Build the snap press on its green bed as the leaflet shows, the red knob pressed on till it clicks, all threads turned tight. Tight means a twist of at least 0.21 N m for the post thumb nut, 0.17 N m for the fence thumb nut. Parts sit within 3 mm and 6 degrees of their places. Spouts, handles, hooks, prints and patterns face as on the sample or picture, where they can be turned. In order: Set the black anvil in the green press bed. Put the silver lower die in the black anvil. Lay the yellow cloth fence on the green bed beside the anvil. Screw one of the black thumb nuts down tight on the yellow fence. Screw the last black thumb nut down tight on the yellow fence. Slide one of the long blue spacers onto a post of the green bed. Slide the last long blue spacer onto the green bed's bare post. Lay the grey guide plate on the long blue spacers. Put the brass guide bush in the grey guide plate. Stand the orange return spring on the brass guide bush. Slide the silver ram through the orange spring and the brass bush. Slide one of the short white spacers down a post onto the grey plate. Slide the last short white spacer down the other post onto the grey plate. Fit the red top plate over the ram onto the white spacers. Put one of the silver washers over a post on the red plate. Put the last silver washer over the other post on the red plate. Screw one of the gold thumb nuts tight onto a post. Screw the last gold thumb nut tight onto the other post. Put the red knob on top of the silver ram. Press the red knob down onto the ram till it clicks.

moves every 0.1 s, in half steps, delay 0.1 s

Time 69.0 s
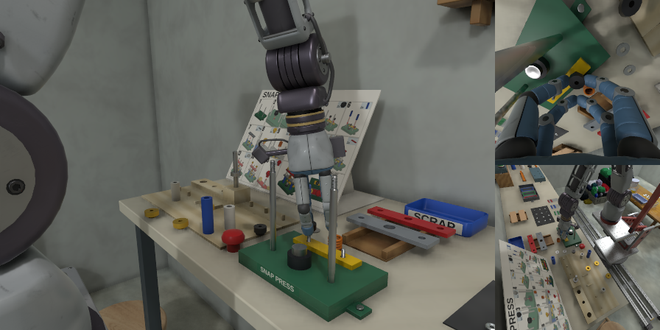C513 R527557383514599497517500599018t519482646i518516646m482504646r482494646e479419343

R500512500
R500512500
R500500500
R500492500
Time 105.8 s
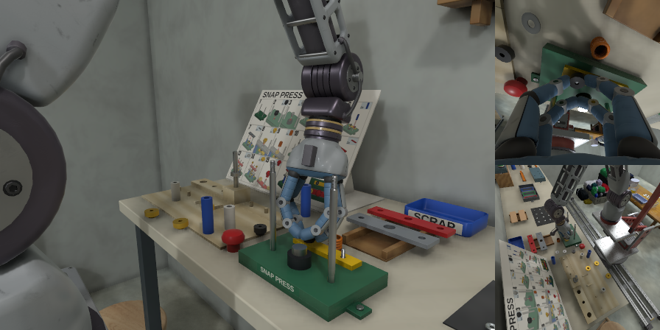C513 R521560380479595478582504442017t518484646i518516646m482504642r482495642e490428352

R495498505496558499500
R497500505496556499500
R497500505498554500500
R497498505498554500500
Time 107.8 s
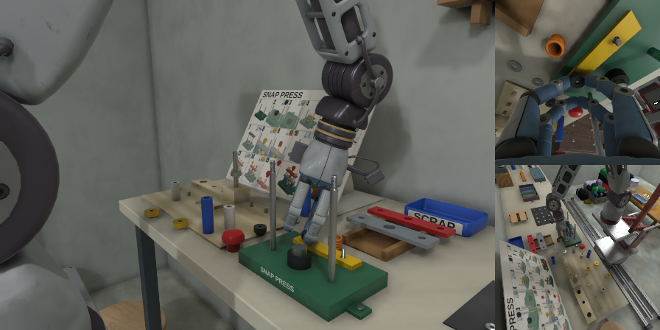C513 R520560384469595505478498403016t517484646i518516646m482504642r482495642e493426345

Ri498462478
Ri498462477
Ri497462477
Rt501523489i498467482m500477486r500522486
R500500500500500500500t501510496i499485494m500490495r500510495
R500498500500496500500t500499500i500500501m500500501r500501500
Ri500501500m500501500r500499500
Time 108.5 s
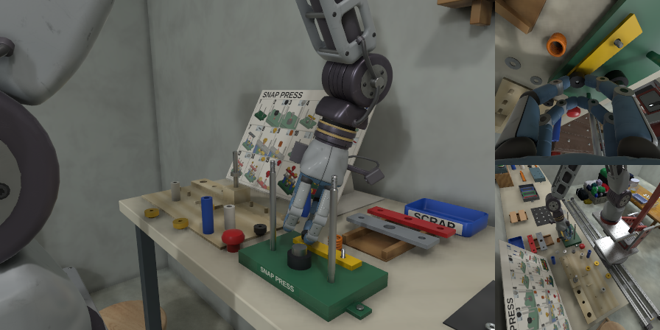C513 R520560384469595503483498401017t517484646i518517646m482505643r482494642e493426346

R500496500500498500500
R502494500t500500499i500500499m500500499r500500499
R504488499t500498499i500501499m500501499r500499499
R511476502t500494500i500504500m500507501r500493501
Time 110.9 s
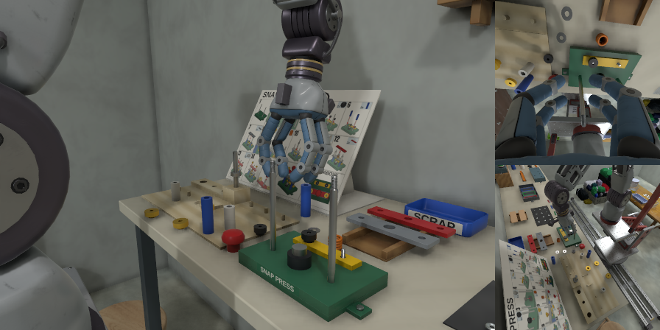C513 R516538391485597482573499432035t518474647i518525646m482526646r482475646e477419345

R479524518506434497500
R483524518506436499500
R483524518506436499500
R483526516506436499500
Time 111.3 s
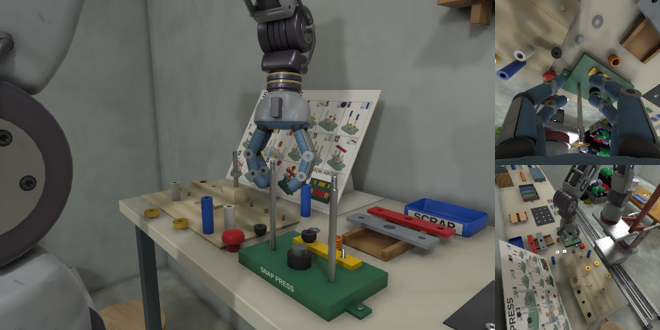C513 R512543395495598481596500471035t518474647i518525646m482526646r482475646e475419348

R483528516504436499500
R483530516504436501500
R481536518505440503500
R481544518505450503500
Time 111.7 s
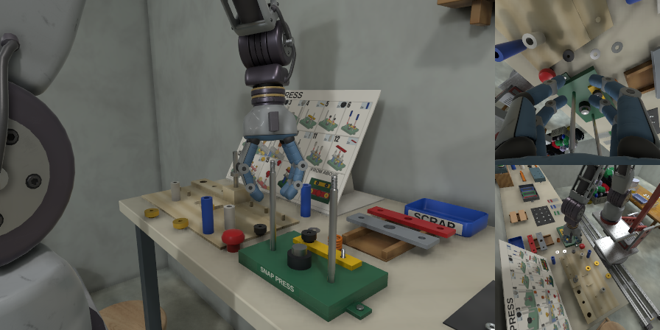C513 R509549398503599484599500516035t518474647i518525646m482526646r482475646e472420351

R483546516504464501500
R488538511502480500500
R497526505502494500500
hold
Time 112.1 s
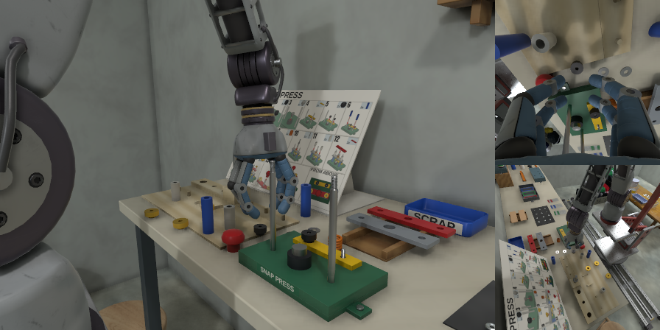C513 R506557401505599487593500537035t518474647i518525646m482526646r482475646e473422355

R500502500
hold
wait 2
R502506502500490500500
R503510504500480500500
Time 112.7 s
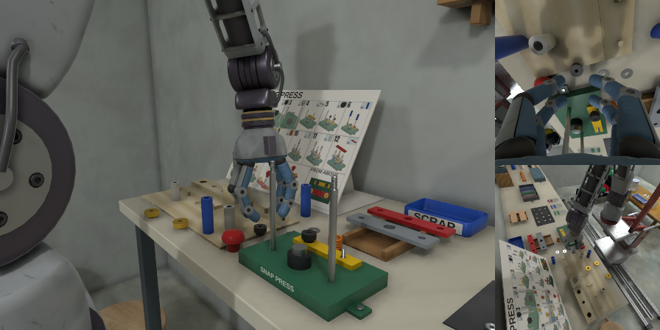C513 R506558401505599487593500537035t518474647i518525646m482526646r482475646e473423356

R503514504500470500500
R501512504500466500500
R500514502500462500500
R500514502500462500500
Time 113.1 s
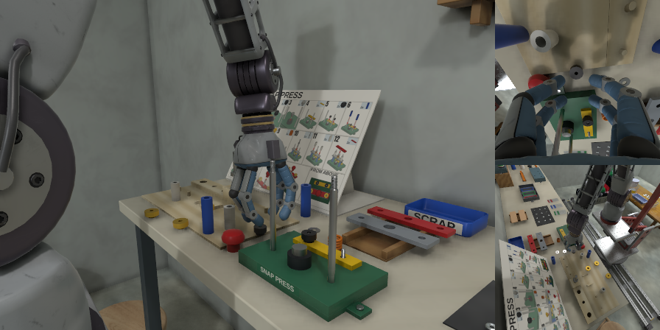C513 R507560402507599488585500553035t518474647i518525646m482526646r482475646e474424358

R502520502500470500500
R503524504500482500500
R502524502
R500518500500498500500
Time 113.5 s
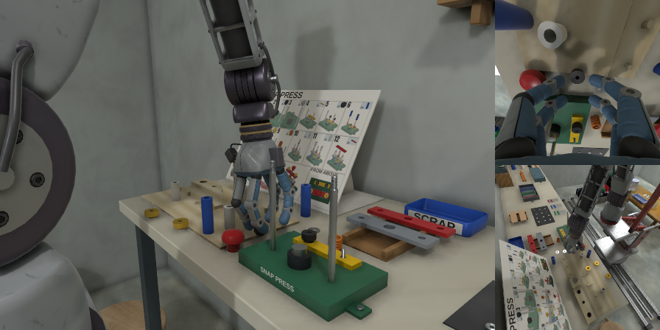C513 R507563402509599490573500569035t518474647i518525646m482526646r482475646e474425360

R500510500
hold
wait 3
Rt500504500i500497500m500497500r500503500
R500502500t500505500i500495500m500495500r500504500
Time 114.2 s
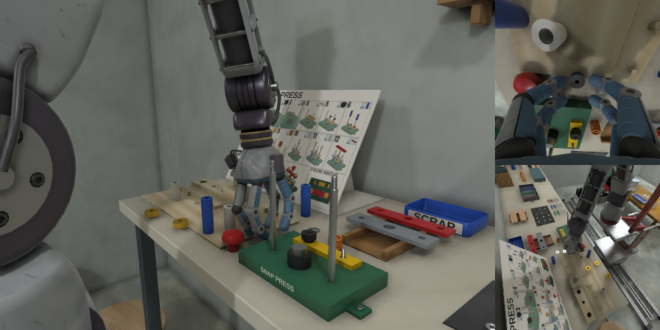C513 R507567402509599490571500570035t518474647i518525646m482526646r482475646e475426361

Rt500505500r500504500
Rt500505500i500495500m500495500r500504500
Rt500505500i500495500m500495500r500504500
Rt500505500i500495500m500495500r500504500
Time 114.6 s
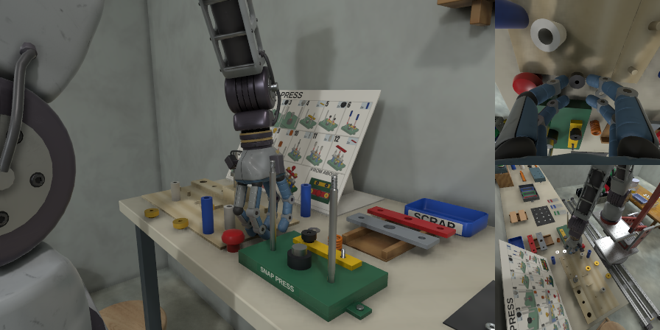C513 R507567402509599490571500570024t518480647i518521646m482521646r482479646e475426361

Rt501500500i500499500m500495500r500504500
Rm500495500r500504500
Rt500500499i500500499m500495500r500504500
Rm500495500r500504500
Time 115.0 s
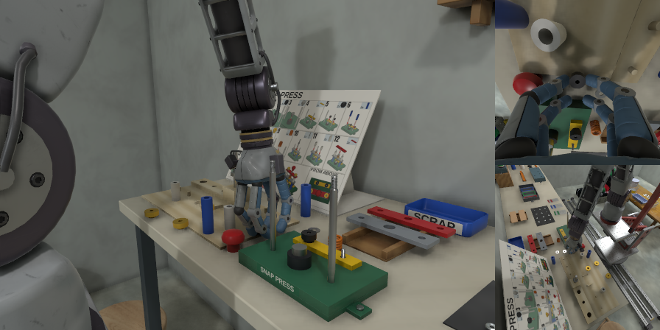C513 R507567402509599490571500570022t519481647i518519647m482515646r482483646e475426361

Rm500495500r500504500
Rm500495500r500504500
Rt500499500i500501500m500495500r500505500
Rm500495500r500505500
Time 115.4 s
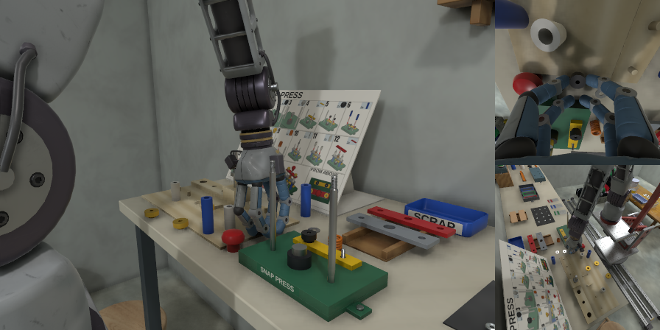C513 R507567402509599490571500570022t518482646i518520646m482509647r482488646e475426361

Rr500505500
Rr500505500
Rt500503499i500496499m500496498r500504498
Rt500508497i500488496m500488494r500511494
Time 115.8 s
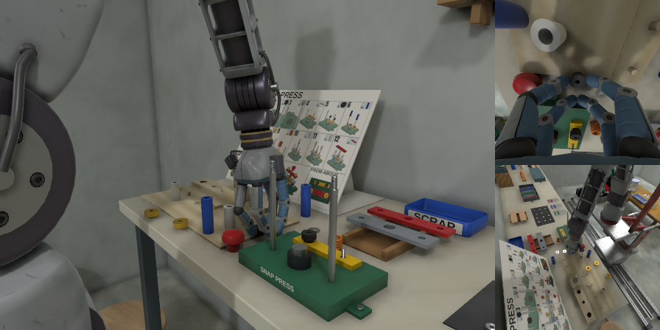C513 R507567402509599490571500570023t518481646i518520646m482506647r482493647e475426361

Rt500502500i500498500m500498499r500503499
Rt500502500i500497499m500495498r500505498
Rt500507498i500490497m500487494r500513495
Rt500513495i500482493m500480490r500520490
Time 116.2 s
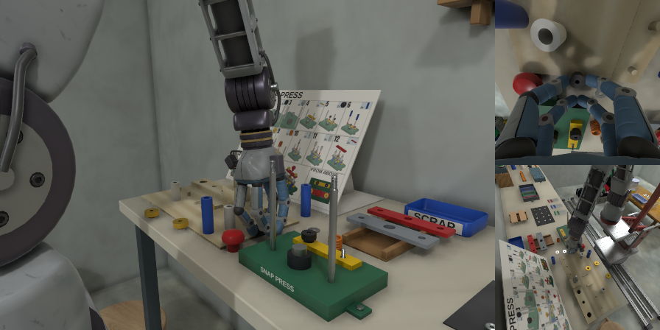C513 R507567402509599490571500570020t518482646i518518646m482506647r482493646e475426361

Ri500482493m500480489
Rt500513495i500482493m500479489r500520490
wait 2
R500486500
R500466500
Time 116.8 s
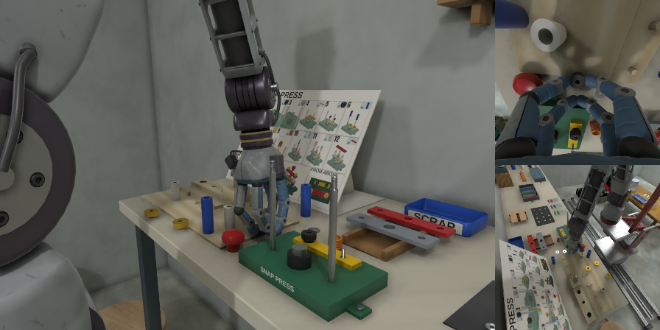C513 R507567402509599490571500570018t518484646i518517646m482504646r482494646e475426361

R500440500500498500500
R500422500500492500500
R502404500500476500500
R503396495500460500500
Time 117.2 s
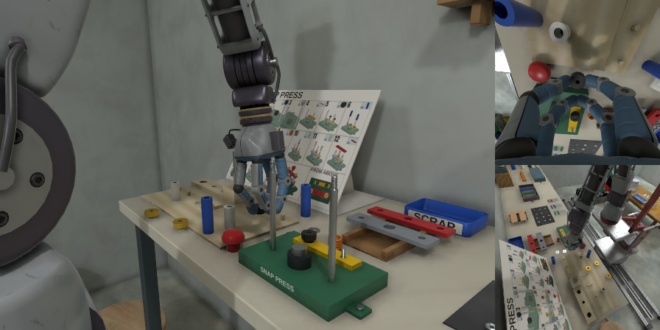C513 R507554402510599491569500573018t518484646i518517646m482504646r482494646e472422355

R511400486500446500500
R520410476500438500500
R536428463498436500500
R546444452498436500500
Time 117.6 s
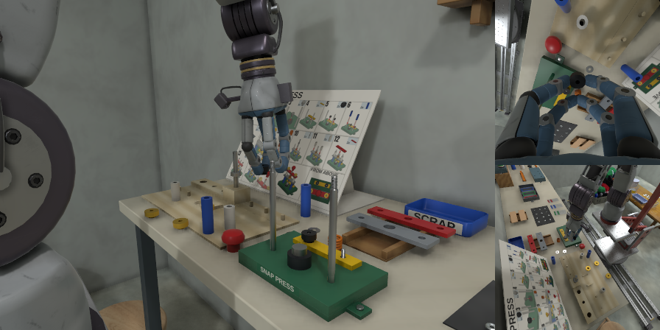C513 R510535399513599495537500593018t518484646i518517646m482504646r482494646e465414340

R556468442498434500500
R559484438500434500500
R563502435500434500500
R563514435500434500500
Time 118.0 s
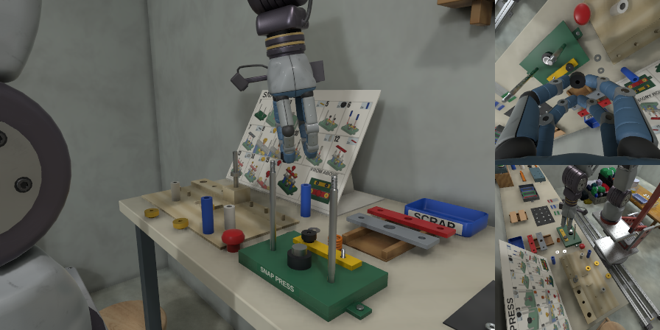C513 R521529388513599501492500600018t518484646i518517646m482504646r482494646e463411329

R561532437500436498500
R556546442500440498500
R546568452500450498500
R538584464498464500500
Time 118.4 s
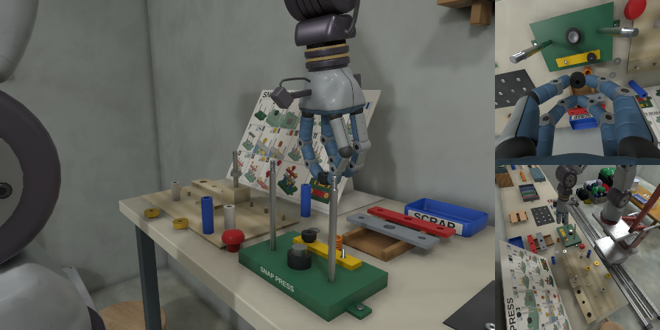C513 R533536376512599507452500588018t518484646i518517646m482504646r482494646e468411326

R522588477498480500500
R510576490
R503554495
R502534500
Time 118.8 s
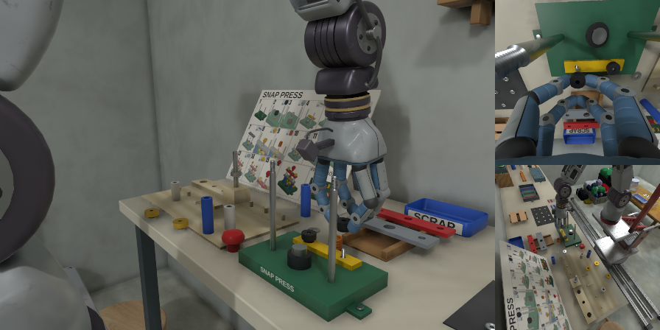C513 R537552372511599508441500581018t518484646i518517646m482504646r482494646e480416332

R500514500
hold
R500500500
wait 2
R500502500
R500504500502500498500
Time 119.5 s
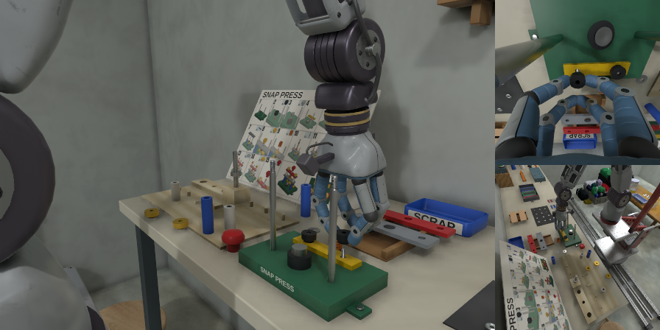C513 R537555371511599508441500581018t518484646i518517646m482504646r482494646e483417334

R500508500
R498508500
R498510500
R500510500
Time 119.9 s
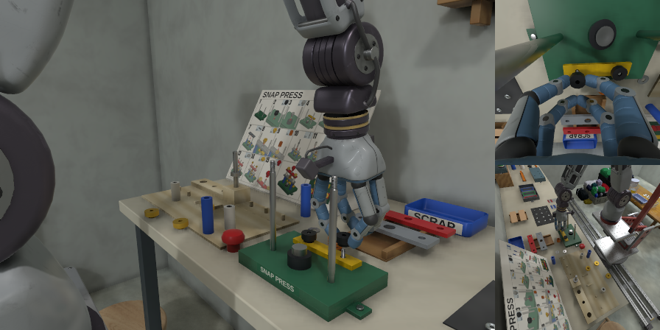C513 R537556372512599508441500581018t518484646i518517646m482504646r482494646e484418334

R500512500
R500514500
R500514498
R500514500
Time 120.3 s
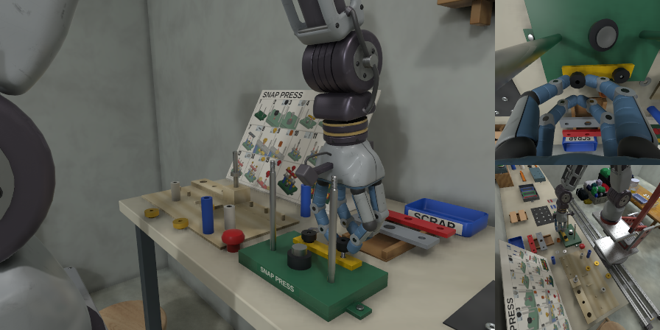C513 R537559372512599508441500581018t518484646i518517646m482504646r482494646e485419335

R500510500
hold
hold
R501504496498528500500
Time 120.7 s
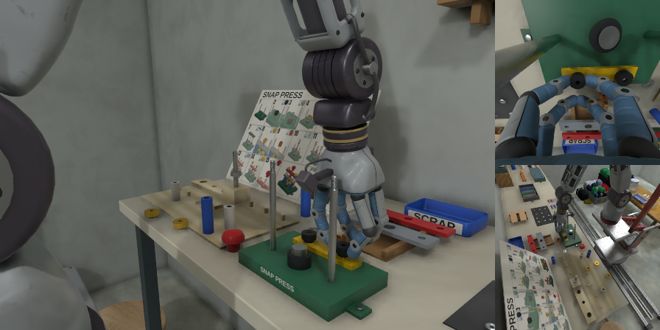C513 R537560372512599508441500581018t518484646i518517646m482504646r482494646e486419336

R503504493498556500500t500512495i500483494m500481490r500519490
R504504491496578501500
R504504489496586501500t500511496i500484495m500482491r500518491
R502504487494594501500i500485494
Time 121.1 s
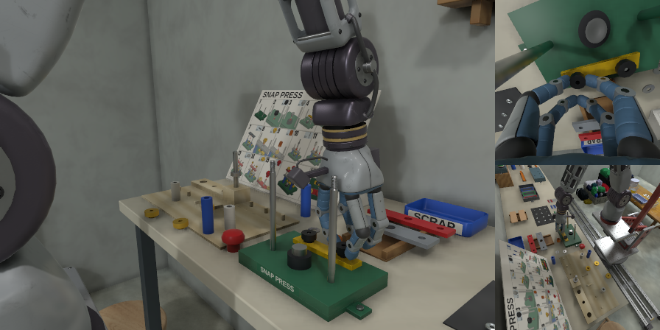C513 R538560370513599503469501595018t518484646i518517646m482504646r482494646e486420337

R500502488494602499500t500510496
R497502486493608497500
R493502487493612495500
R491502487495616495500
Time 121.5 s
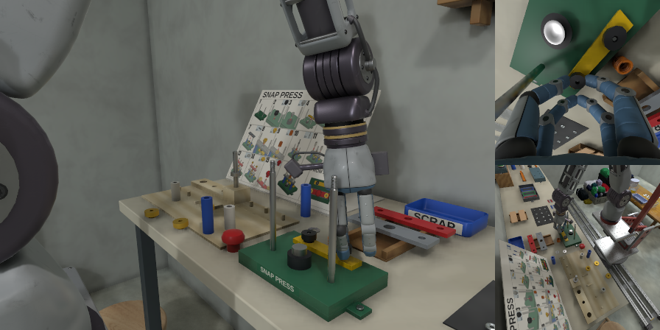C513 R538560368511599491536505593018t518484646i518517645m482505647r482494646e487421340

R490502490495620495500
R488502492497620494500
R485502495495620495500i500486496m500483491r500517492
R485500497495618493500
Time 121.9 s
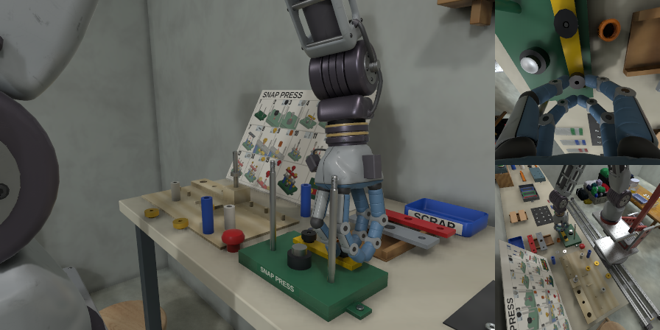C513 R535560365502598482592505539018t518483646i518517645m482505647r482494646e489423342

R484502501495618493500
R485502505497620493500
R487502507497620494500
R490502510497620494500
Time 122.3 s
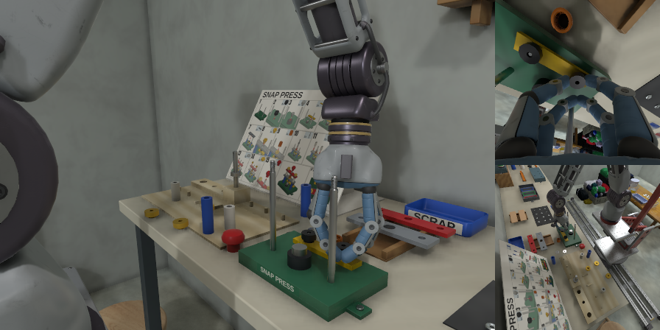C513 R532560365492598482592500460018t518483646i518517646m482505647r482494647e491423342

R490502512497620494500
R492502514497620494500
R497502515497618494500
R501504514495618495500
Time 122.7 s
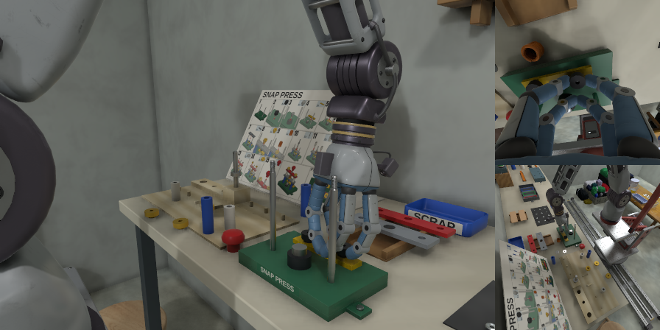C513 R530560368484598491533496406018t518483646i518517646m482505647r482494647e492424341

R503504516495620495500
R505502515497620494500
R509502513497620493500
R508502509497606494500
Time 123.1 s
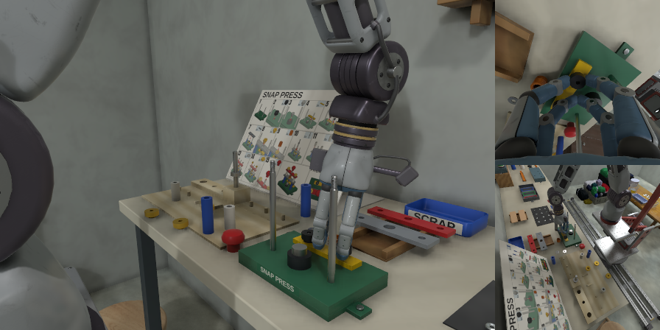C513 R530560371485599501454494411018t518484646i518518646m482505647r482494647e492423339

R505502505498564498500
R502502502500524500500i499485494
R500502500500504500500
hold
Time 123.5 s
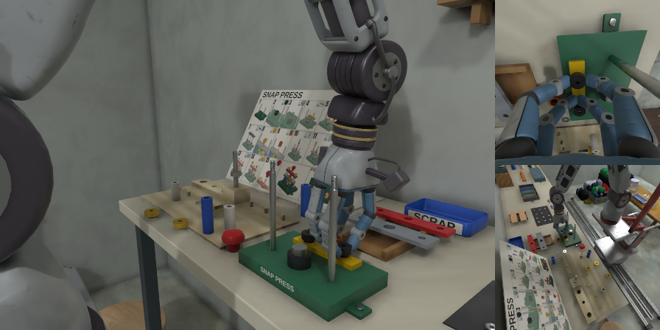C513 R531561373489599506418495444018t518484646i518518646m482505647r482494647e491422338

Rt500509497i499486495m500484492r500516492
Rt500504499i500494498m500493497r500507497
R500500498t500499500i500500501m500500501r500500501
Ri500501500m500501500r500499500
R500498498500496500500
R500496498500478502500t500500499i500501500m500500499r500499499
R501490496501454504500t500499499i500502499m500501499r500498499
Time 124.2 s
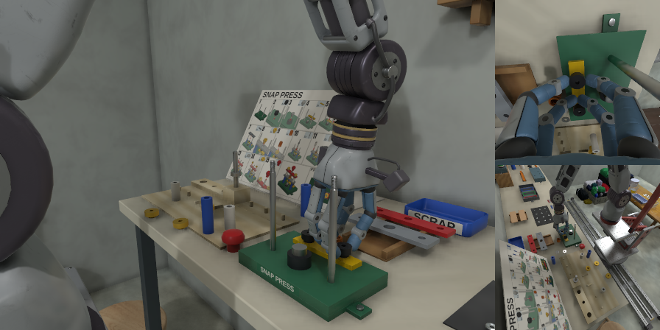C513 R531560373489599506418495443021t518482646i518519647m482507647r482492647e491422338

R507492495503424504500t500494500i500505500m500506500r500494500
R511496494503402504500t500492501i500508500m500511500r500489500
R511500494503390506500t500494501i500508500m500514500r500487500
R505500495503386507500t500498501i500503500m500512500
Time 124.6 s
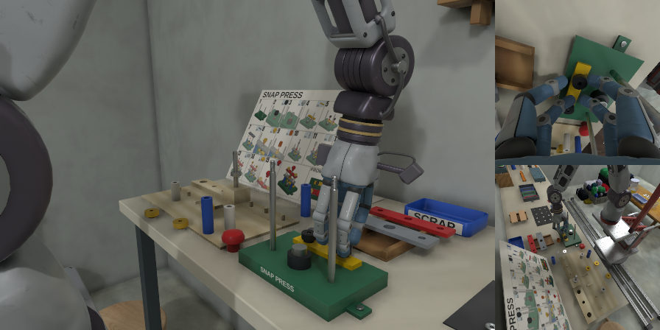C513 R532559371485599502453494412031t518476646i518524647m482511647r482487647e492423338

R501500494503386507500t500501500i500499500
R499500496503386506500t500502500i500497500
R501500496503386506500t500503500i500496500m500501500
R501500496503386506500
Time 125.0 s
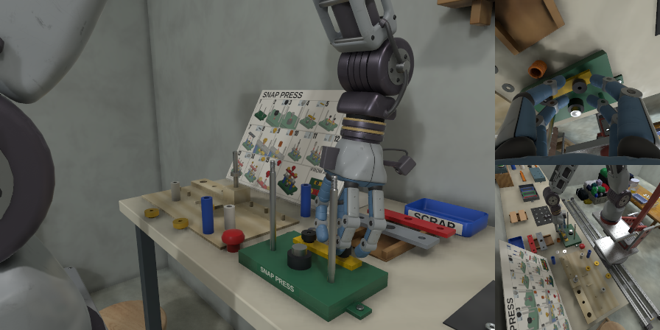C513 R533559370483598491529496405035t518475646i518526647m482523647r482477646e493424341

R504500497503386506500
R504500497503386506500
R506500497503386506500
R504500499503386507500
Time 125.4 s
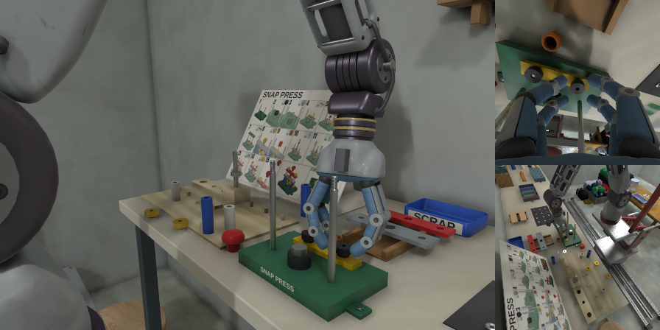C513 R534559369491598482589500454030t518477646i518523647m482523647r482477646e492424343

R504500501503386507500
R504500501503388506500
R504500501503388506500
R505500503503386506500
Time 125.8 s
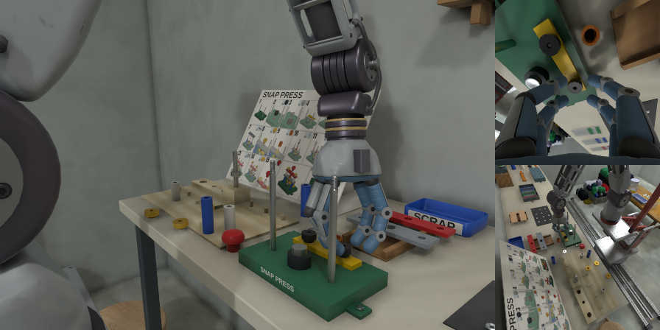C513 R535559369501598481595504531030t518477646i518523647m482523647r482477646e489423343

R505500503503386507500
R503500504503386507500
R503502504503388506500
R501500504503388506500
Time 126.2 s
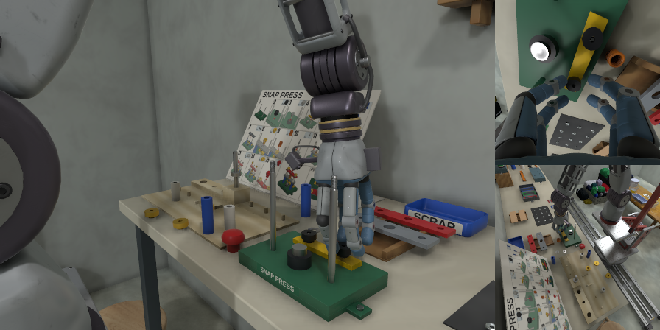C513 R536559370509599488545506589030t518477646i518523647m482523647r482477646e486421341

R501500504503394506500
R505502503503400506500
R505504503503406506500
R503508506503416506500
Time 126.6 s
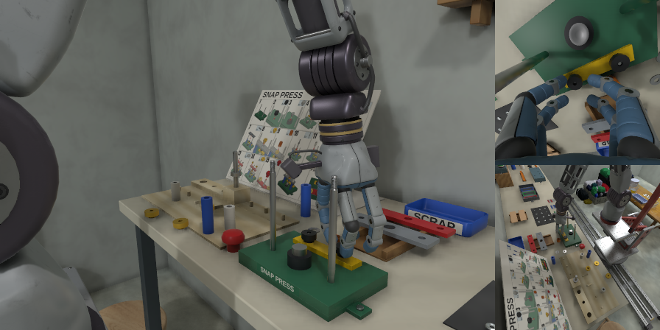C513 R536559371511599499473504596030t518477647i518523647m482523647r482477646e486420338

R501508506503432504500
R501506504500462502500
R500500502500486500500
R500500500
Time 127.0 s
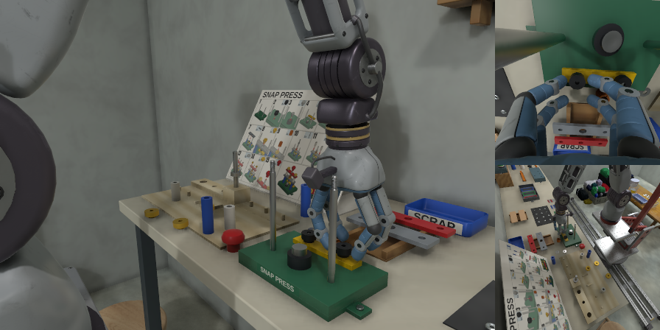C513 R537561372507600504433502574030t518477647i518523647m482523647r482477646e488420338

hold
Rm500499500
Rt500504500i500496500m500495500r500504500
Rt500505500i500493500r500507500
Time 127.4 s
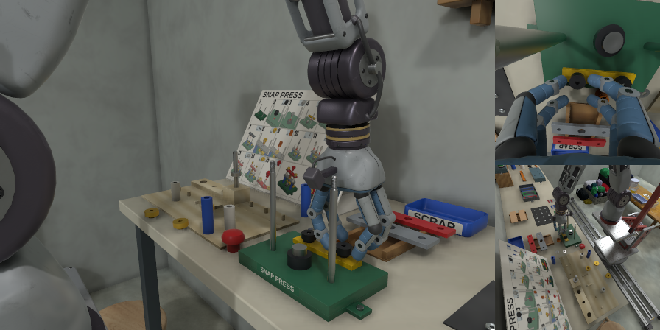C513 R537561372508600504432502573030t518477647i518523647m482523647r482477646e488420338

Rt500505500i500495500m500494500r500505500
Rt500505500i500495500m500494500r500505500
Rt500501500i500498500m500497500
Rt500508497i500487495m500489495r500512496
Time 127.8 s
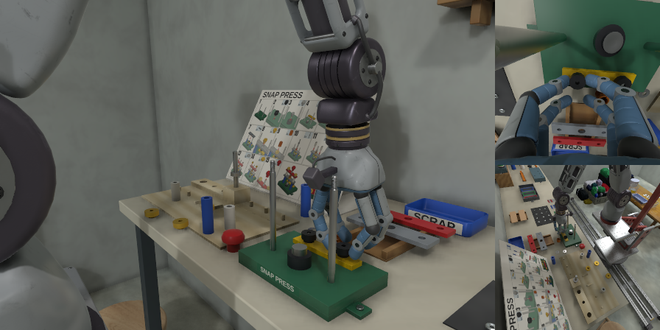C513 R537561372508600504432502573020t518482647i518519647m482516647r482484647e488420338

Rt500516493i500476489m500479490r500521490
Rt500520490i500470485m500475486r500525486
R502500498500520498500m500483491r500517491
R503500495498548498500t500521491i500470486m500483491r500518491
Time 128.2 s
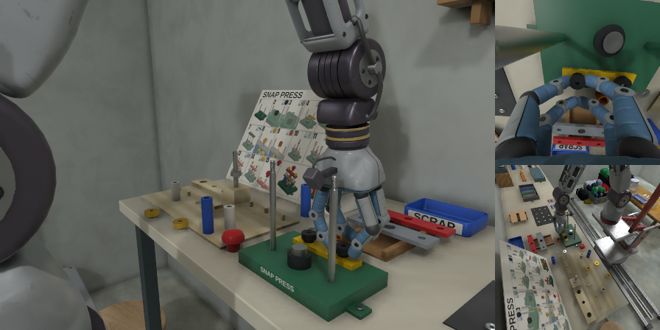C513 R537561372508600504433502574017t518484646i518517646m482505642r482494642e488420338

R505498493497574496500r500517491
R504498489497590494500
R504498487497600494500
R501500485497606494500
